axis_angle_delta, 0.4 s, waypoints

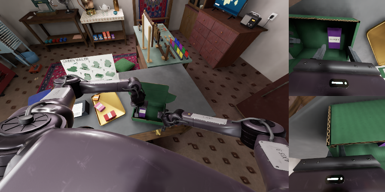R 480 -15 810, 56 10 -82, -18 98 0, 9. L 425 165 882, 18 2 -98, -14 99 0, 70. Base. Head 20 56. Camera 123 24 1538, 52 19 -83, 34 -94 0

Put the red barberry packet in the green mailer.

right position: 0.1 0.1 0.0; rotation: 0.00 -1.00 -0.08 0.8; gripper: 0.0
left position: -6.1 12.3 0.9; rotation: 0.00 0.00 -1.00 24.2
base: 0.0 0.0 0.0
head: -0.1 0.0
